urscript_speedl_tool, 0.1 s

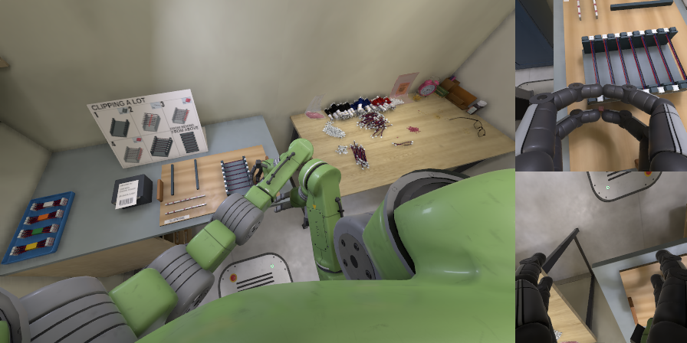R 147 605 228, 0 100 10, -100 0 3, 126, tips 18 -79 144, 18 78 144, -18 78 144, -18 -78 144. L -20 647 349, -65 76 -7, -10 0 100, 0, tips 18 8 130, 18 -6 130, -18 -8 131, -18 9 131. Base. Camera 717, 0 85 53, 100 0 0

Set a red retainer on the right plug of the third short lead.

speedl(in_tool([0.000, 0.000, 0.000, 0.00, 0.00, 0.00]), a=5) # right
rq_move(0) # right
set_thumb([0.000, 0.000, 0.000]) # right
set_index([0.000, 0.000, 0.000]) # right
set_middle([0.000, 0.000, 0.000]) # right
set_ring([0.000, 0.000, 0.000]) # right
speedl(in_tool([0.000, -0.005, 0.025, 0.00, 0.00, 0.00]), a=5) # left
rq_move(255) # left
set_thumb([0.000, 0.000, 0.000]) # left
set_index([0.000, 0.000, 0.000]) # left
set_middle([0.000, 0.000, 0.000]) # left
set_ring([0.000, 0.000, 0.000]) # left
set_base([0.000, 0.000, 0.00])
